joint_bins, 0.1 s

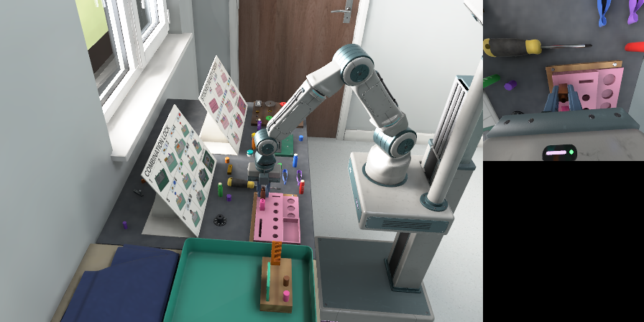R joints -25 31 -10 111 8 38 101, 511 144 50, 1 0 -100, -100 0 -1, 17. Torso joints 470. Base. Camera 492 1189 1005, 7 -79 -61, -100 -9 0

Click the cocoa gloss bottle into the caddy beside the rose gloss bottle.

129 129 129 128 129 128 127 73 128 128 128 128
